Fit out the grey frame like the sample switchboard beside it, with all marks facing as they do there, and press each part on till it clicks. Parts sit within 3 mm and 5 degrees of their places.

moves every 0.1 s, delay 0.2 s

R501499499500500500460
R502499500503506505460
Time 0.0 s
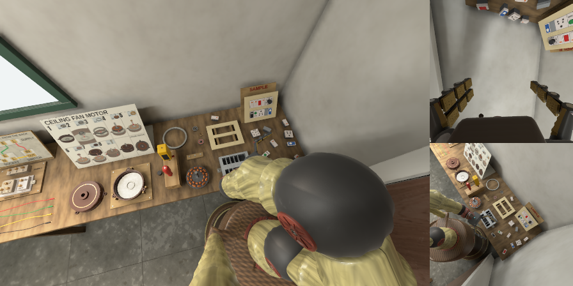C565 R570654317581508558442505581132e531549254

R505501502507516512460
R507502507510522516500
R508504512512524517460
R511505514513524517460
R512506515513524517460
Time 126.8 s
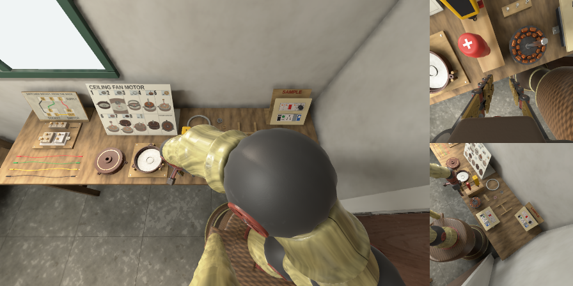C565 R469694302503600501595497467040e517544258

R501499499
hold
hold
hold
R492494503500506500500
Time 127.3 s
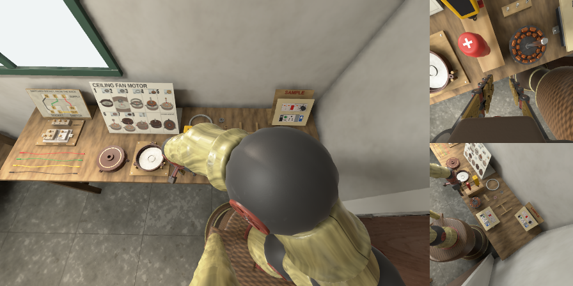C565 R470694303503600501594497466040e517544259

R482491509501512500500
R474496519501519500500
R470503528501526500500
R471507537501530500500
R474508541502530500500
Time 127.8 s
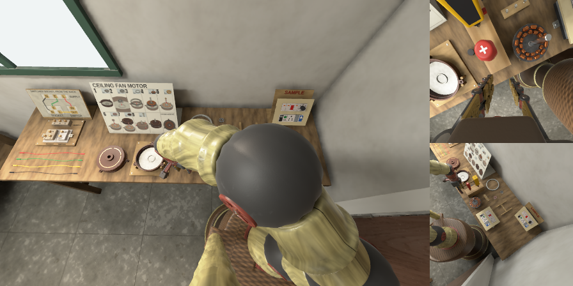C565 R463693308503600501587497451040e513545262

R480509540502530500500
R486510537502530500500
R492512532503528501500
R497514526503525501500
R501515516502519500500
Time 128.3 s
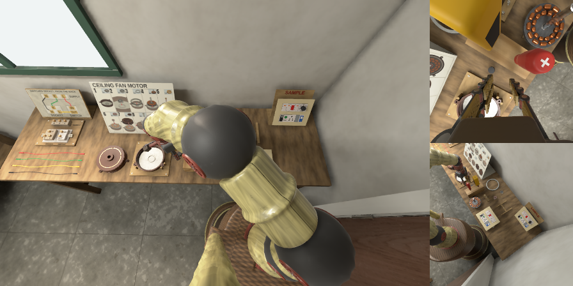C565 R451698329505600500546497411040e502557276

R503513507502512500500
R502507501501506501500
R501501499
R501498499501500500500
hold
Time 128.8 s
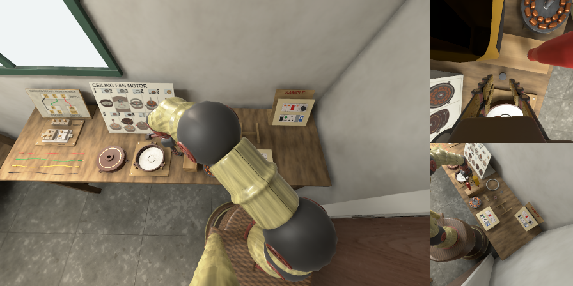C565 R450706337506600500517499402040e499563282

hold
hold
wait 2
R501497498
hold
hold
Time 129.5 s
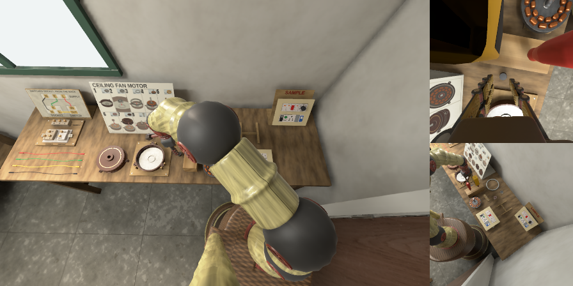C565 R450706337505600501517500401040e499563282

hold
R502508498
R502518496
R503523496
R502520497500499501492
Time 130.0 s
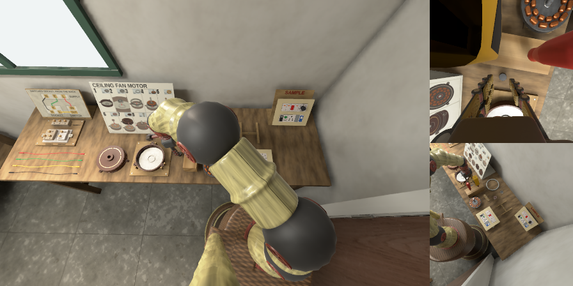C565 R450709337505600501517500401040e498564283

R502517498
R501512499500500501473
R501506498
R501500498
hold
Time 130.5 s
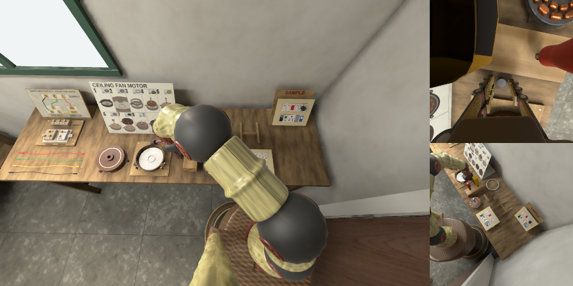C565 R451719336505600500517499402032e496570286

hold
hold
hold
hold
hold
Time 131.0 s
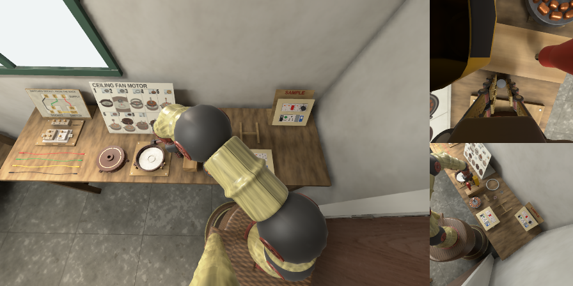C565 R451719336504600500517500402022e496570286

hold
R499486501
R497472504
R495462512
R495460520
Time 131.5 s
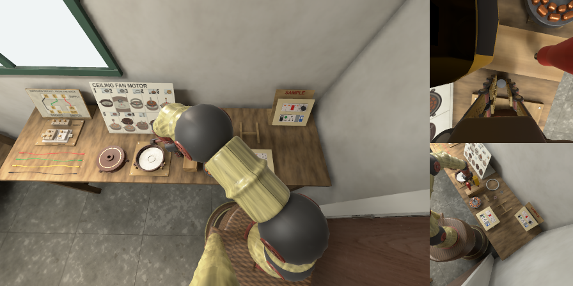C565 R451717336504600500517500402022e496569285

R496460529
R499464535
R506468540
R514472541
R524478538
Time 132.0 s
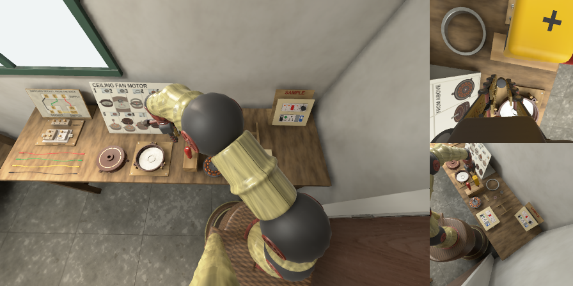C565 R449695351504600500517499402022e500563287

R531483534
R539489525501499499500
R544492517
R551496506501499499500
R556498498
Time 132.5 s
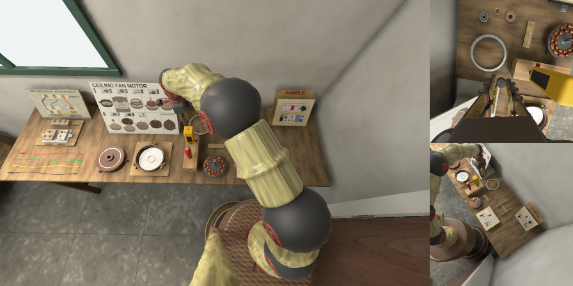C565 R462687368504600500518499402022e508562293

R560501489500499500500
R561503483
R563504477500499499500
R564504472
R565504467500499499500
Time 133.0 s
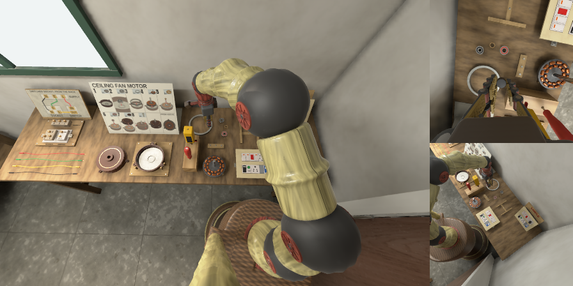C565 R496688365504600501520500402022e523554290

R566505464
R566504463499499499500
R564503463
R562503463499499498500
R559502463500499498500
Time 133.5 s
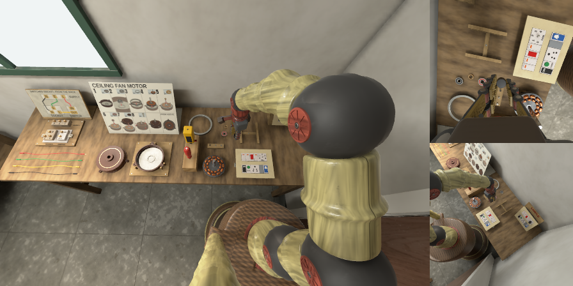C565 R528691350504600502522501402022e540545278

R554503466
R548505471
R537512478
R526518485
R514519492
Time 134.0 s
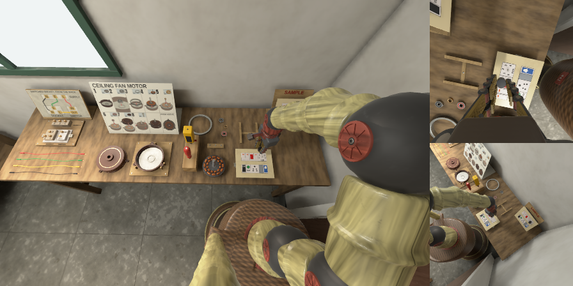C565 R560694331504600502523501403022e551541268

R506516496
R502508498
hold
R500499498
hold
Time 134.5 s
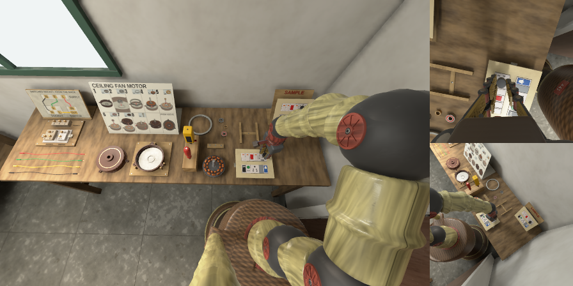C565 R565703327505600501523500403022e554545271

R500499499
R498500499500499501500
R495502499
R496503499499499500500
R499504499
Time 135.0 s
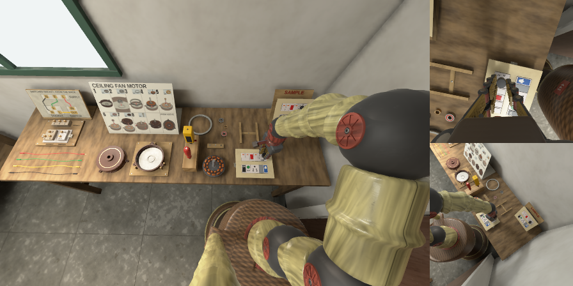C565 R564703327505600501523500403022e554545272

R501504499
R501504498
R500503498
R500503499501500500500
R500503499
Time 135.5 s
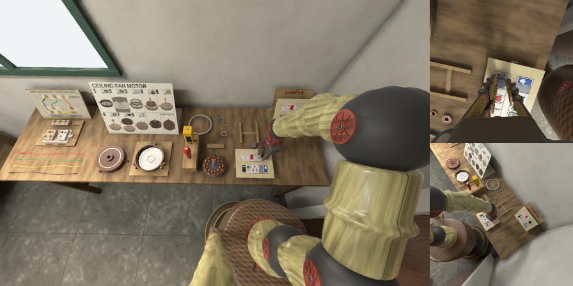C565 R564706327505600500524499403022e554547274

hold
hold
hold
R500501499
R500504499
R500509499
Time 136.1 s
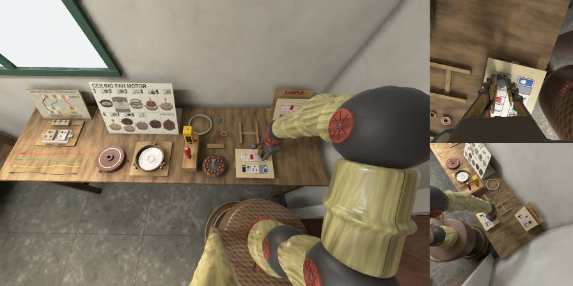C565 R563707327505600501524500403022e554547275

R500514499
R500515499
R500517499
hold
hold
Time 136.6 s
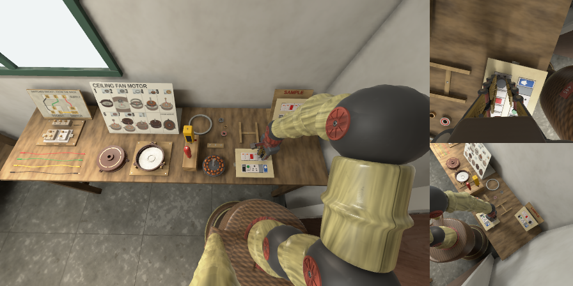C565 R564709329505600502524500403022e554549279

R500510498
R500506498
R500502498
R499499498
R499498499
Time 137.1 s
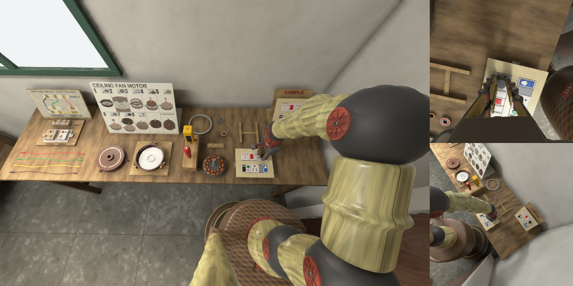C565 R564709328505600502524500403022e554548278

hold
hold
R500498499499500500514
hold
hold
hold
